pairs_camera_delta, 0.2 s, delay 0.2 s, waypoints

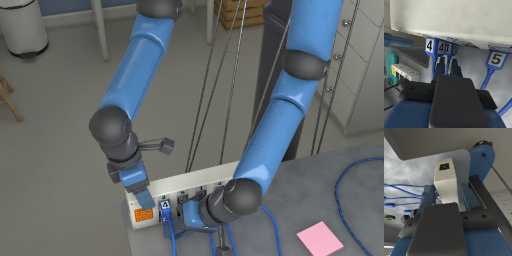R -107 141 1036, 21 65 73, -30 -67 68, 64. L -43 233 1048, -64 45 63, 76 24 60, 17. Base. Camera 938, 0 -71 -70

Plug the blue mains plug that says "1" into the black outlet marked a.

R: position x=-10 y=-28 z=-28 | L: position x=+30 y=-21 z=-49 rotation rx=-0.6 ry=+0.4 rz=-0.3 | base forward=+0 left=+0 turn_left=+0.0
